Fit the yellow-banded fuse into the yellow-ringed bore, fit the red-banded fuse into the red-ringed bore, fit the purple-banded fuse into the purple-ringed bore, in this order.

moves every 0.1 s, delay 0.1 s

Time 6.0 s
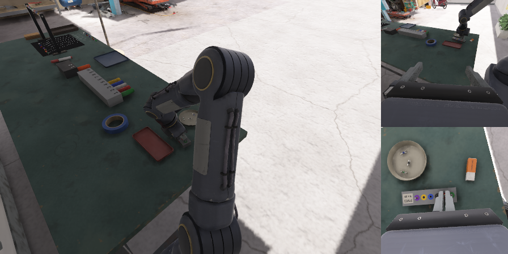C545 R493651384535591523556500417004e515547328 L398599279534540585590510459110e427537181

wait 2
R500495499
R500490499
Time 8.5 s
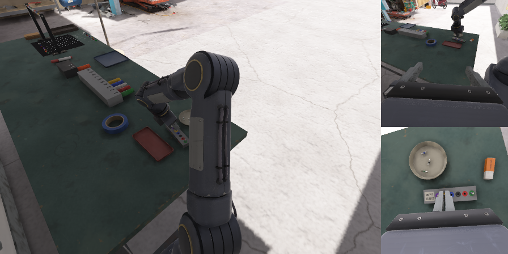C545 R485648396535591524556500417004e510552335 L398599279534540585590510459110e427537181

R500504499
R501504499
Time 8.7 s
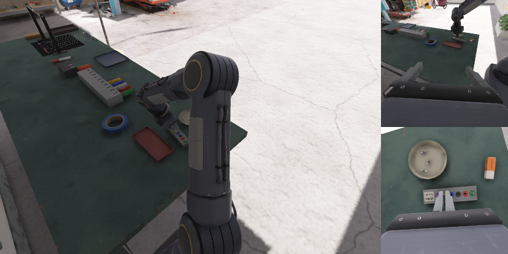C545 R485649395535591524556500417004e510552335 L398599279534540585590510459110e427537181

R501503499
R501502499
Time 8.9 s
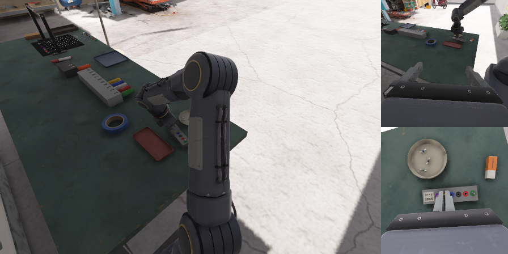C545 R485650395535591524556500417004e510552336 L398599279534540585590510459110e427537181

hold
hold
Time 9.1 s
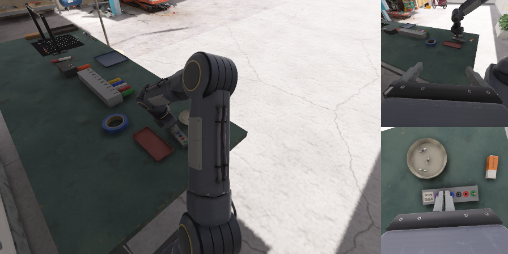C545 R485651395535591524556501417004e510553336 L398599279534540585590510459110e427537181

R500500499500500500510
R500500499500500500505
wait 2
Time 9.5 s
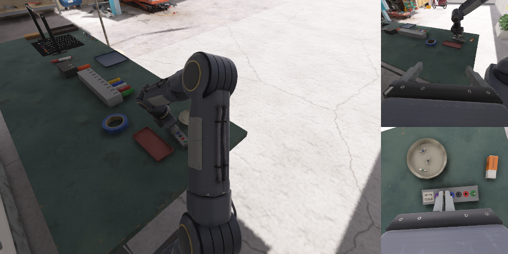C545 R486650400535591524556500417006e511552340 L400599282534540585591510459110e430537185

R501500499
hold
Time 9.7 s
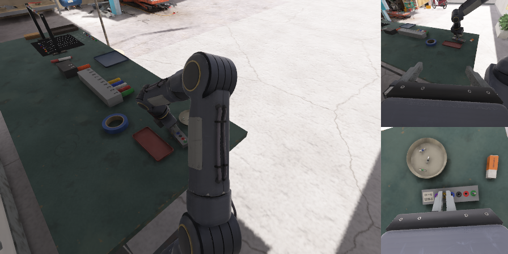C545 R485651395535591524556500417008e510553336 L398599279534540585590510459110e427537181

hold
hold
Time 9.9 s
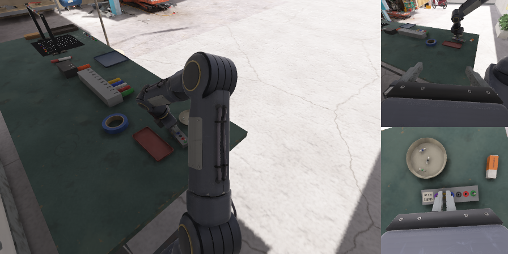C545 R485651395535591524556500417008e510553336 L398599279534540585590510459110e427537181

R500498500
R500495500
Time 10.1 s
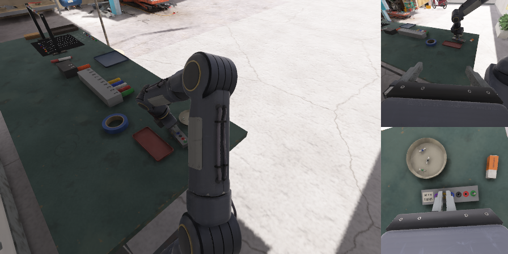C545 R485651395535591524556500417008e510553336 L398599279534540585590510459110e427537181

R500492499
R501491499
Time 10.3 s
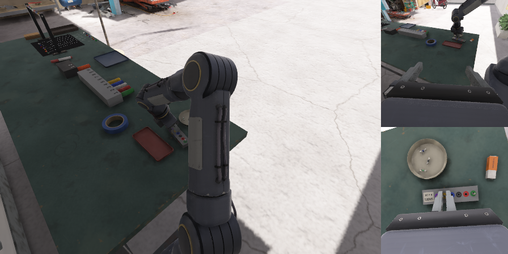C545 R485650396535591524556500417008e510553336 L398599279534540585590510459110e427537181

R500491500
R497492503500500499500
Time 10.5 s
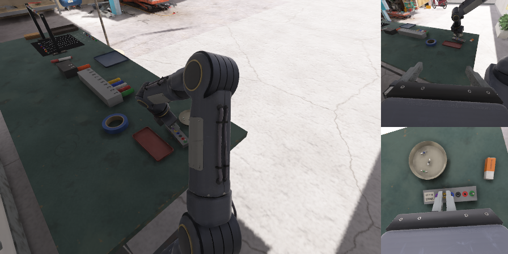C545 R485648396535591524556500417008e510552335 L398599279534540585590510459110e427537181

R495494506
R494500508501500498500
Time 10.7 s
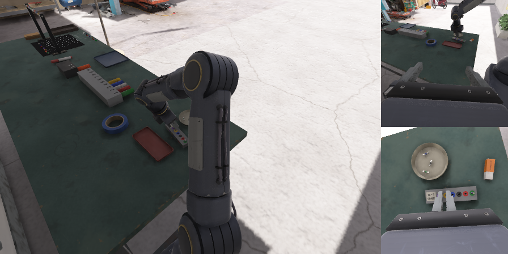C545 R485646401535590524556500417008e511551339 L400599282534540585591510459110e430537185

R495503508
R498502505501500499500
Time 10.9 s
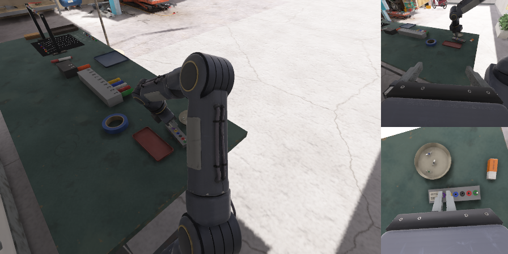C545 R482647399537590524556500417008e508553336 L398599279534540585590510459110e427537181

R500500501
hold
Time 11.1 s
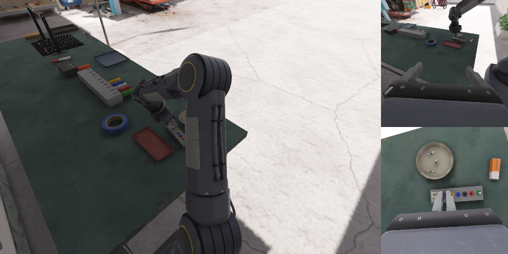C545 R482648400537589525556500417008e507554337 L398599279534540585590510459110e427537181

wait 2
R500503499
R500506498
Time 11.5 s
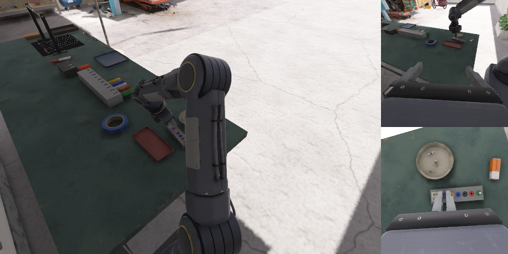C545 R482648400537589525556500417008e507554337 L398599279534540585590510459110e427537181

R501506498
R501505499
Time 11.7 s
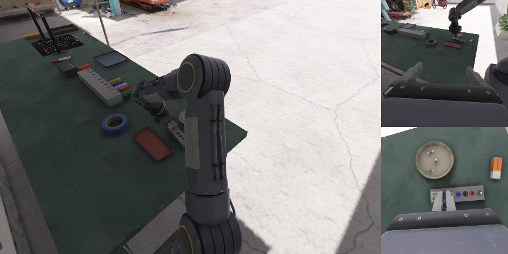C545 R482649399537589525556500417008e507555338 L398599279534540585590510459110e427537181

hold
hold
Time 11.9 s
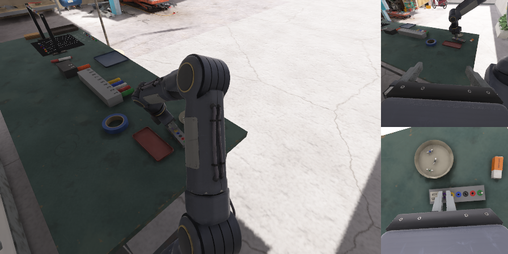C545 R482650399537589525556500417008e507555338 L398599279534540585590510459110e427537181

R500499499500500500492
hold
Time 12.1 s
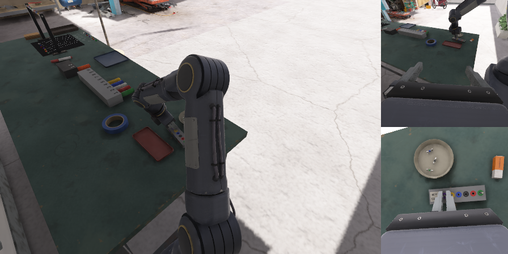C545 R482651399537589525556500417008e506555338 L398599279534540585590510459110e427537181

hold
hold
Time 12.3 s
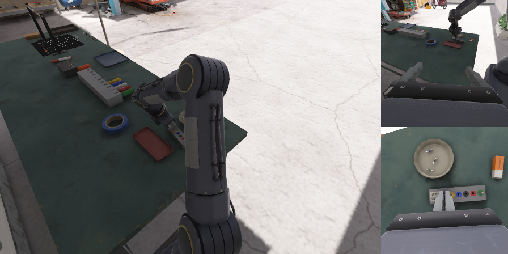C545 R482651399537589525556500417004e506555338 L398599279534540585590510459110e427537181

hold
hold
R501495499
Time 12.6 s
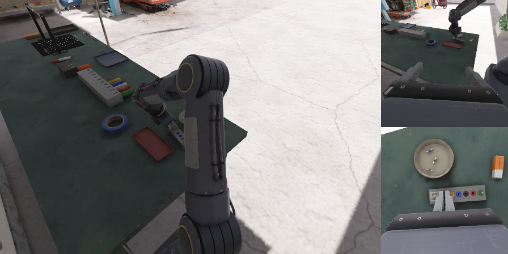C545 R482651399537589525556500417004e506555338 L398599279534540585590510459110e427537181

R501490499
R500487499
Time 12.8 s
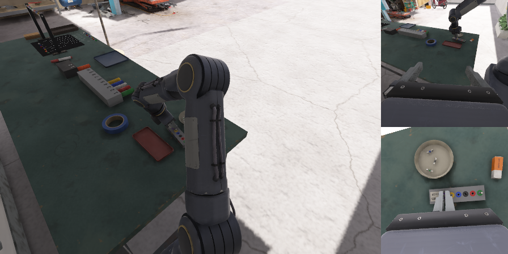C545 R482649399537589525556500417004e507555338 L398599279534540585590510459110e427537181

R501487498
R504489495
